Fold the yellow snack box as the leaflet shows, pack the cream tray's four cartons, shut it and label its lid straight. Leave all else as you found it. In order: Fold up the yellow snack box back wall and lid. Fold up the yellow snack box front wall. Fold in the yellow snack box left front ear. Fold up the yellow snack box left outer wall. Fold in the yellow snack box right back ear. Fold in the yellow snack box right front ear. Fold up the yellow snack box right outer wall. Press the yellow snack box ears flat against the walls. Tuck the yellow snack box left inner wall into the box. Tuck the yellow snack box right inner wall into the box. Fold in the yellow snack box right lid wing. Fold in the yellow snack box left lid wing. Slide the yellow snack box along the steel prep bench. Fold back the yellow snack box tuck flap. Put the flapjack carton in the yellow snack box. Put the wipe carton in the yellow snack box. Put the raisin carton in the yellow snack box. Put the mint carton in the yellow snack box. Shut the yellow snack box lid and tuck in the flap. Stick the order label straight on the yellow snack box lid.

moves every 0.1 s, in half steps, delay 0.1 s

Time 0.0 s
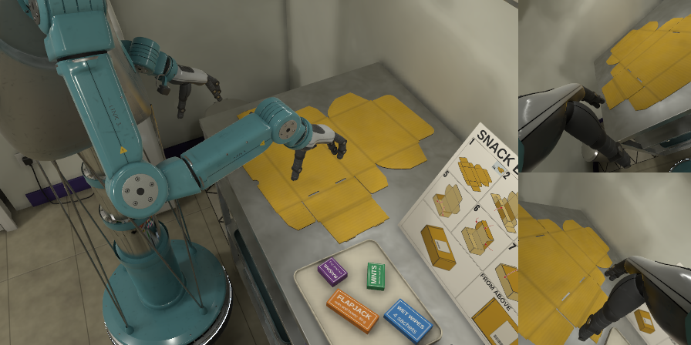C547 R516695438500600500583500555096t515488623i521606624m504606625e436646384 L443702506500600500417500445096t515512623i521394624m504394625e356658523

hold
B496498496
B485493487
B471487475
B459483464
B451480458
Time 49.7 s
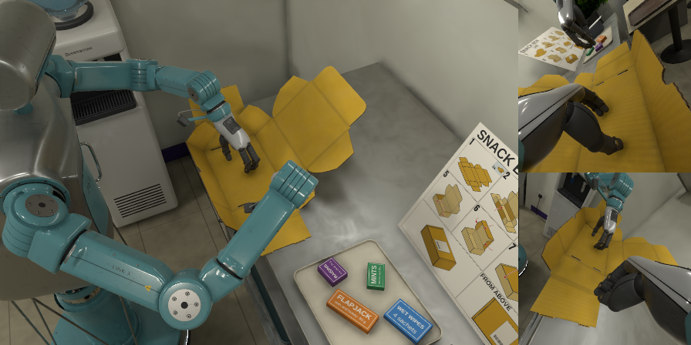C547 R497711418500600497493503600000t512545621i523549625m504553626e451694359 L468729476500600500425500566056t515491625i521421625m504419625e400699541

R530492430490502499500 Lt501493500i501493500m500496501
R516498465
Lt501492500i501492500
R504502500 L498532500i501494500
Lt502492500
Lt502491499
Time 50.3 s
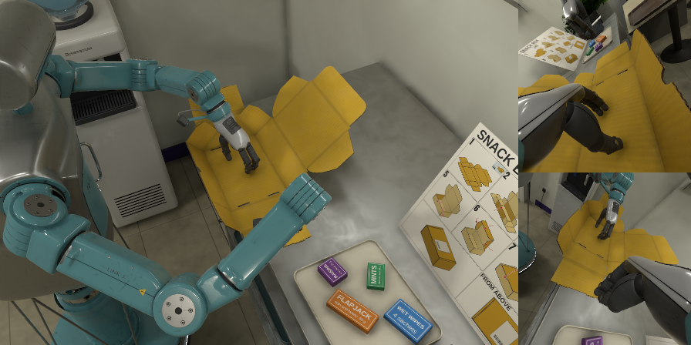C547 R501710406500600492495508600000t512545621i523549625m504553626e451690354 L468729476500600500425500566058t515490625i522417625m504419625e400699541

Lt501494499i500498500m500498500
Lt501493500i499503500m500501500
R506504500 Lt501489500i499507500m500503500
Li499507500
hold
R504502502 Lt501489500
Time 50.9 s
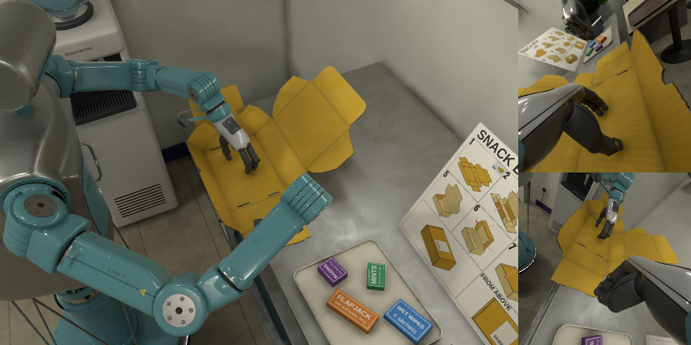C547 R502710406500600492495508600000t512545621i523549625m504553626e451690354 L468729476501600500425501566058t514492624i521418625m504421625e400699541

Li500505500
Ri501500500 Lt502490500
Rt509500500i502512503m500502501
Rt531514493i504540503m499520506
Rt545528480i506569492m498565501
Rt540541466i508581470m500587483
Rt515546458i502558470m502575472
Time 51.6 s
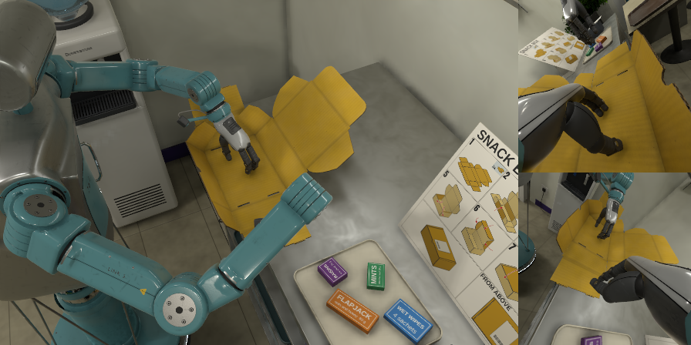C547 R502710406500600492495508600019t549562611i528599626m502592633e451690354 L468729476501600500425501566058t514492624i521418625m504421625e400699541

Rt500534467i498527479
Rt495519481i496508492m501515487
Rt494509493i498503496m500507493
Rt495504499i499503496m500504496
Re501486488
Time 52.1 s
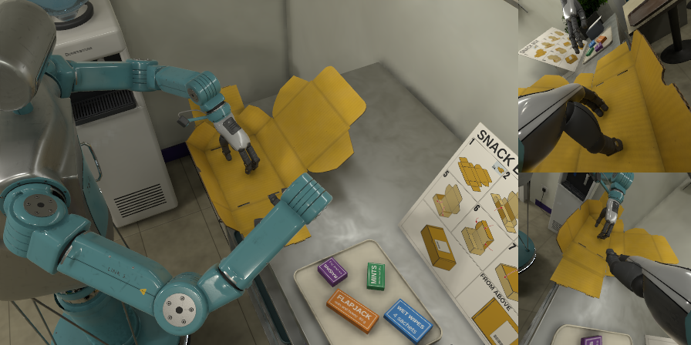C547 R502710406500600492495508600029t555603573i528642599m504652604e451690354 L468729476501600500425501566058t514492624i521418625m504421625e400699541

Rt500501501e499470476 Lt502491500i500504500m500499500
Rt501500502i499501499e500464472
Rt502500500e500464474
Re499464478
Rt501500500e497464480
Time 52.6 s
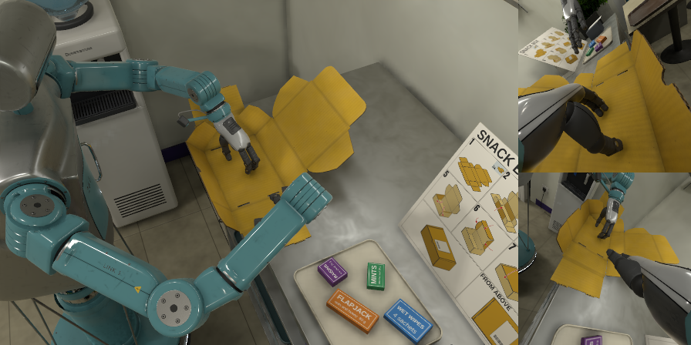C547 R502710406500600491495509599029t555604575i527644596m504653602e451683349 L468729476501600500425501566058t514492624i521418625m504420625e400699541

Re499466484
Re499474488
Rt501500500
hold
hold
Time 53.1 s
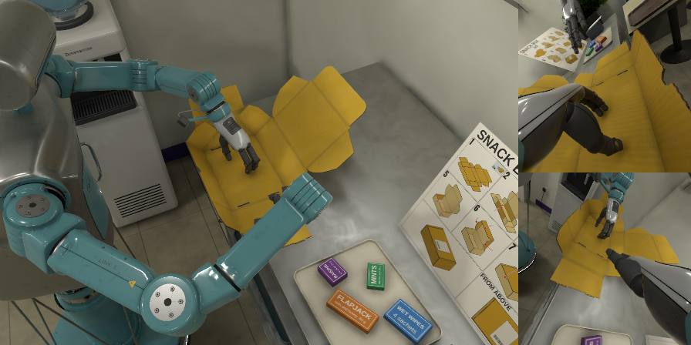C547 R502710406500600492495508600030t556604574i527644596m504653602e451676346 L468729476501600500425501566058t514492624i521418625m504420625e400699541

R530526508502506500500
R557552515506512500500t498501500
R565568520506512500500
R561568520506510500500
R549568521t501500500
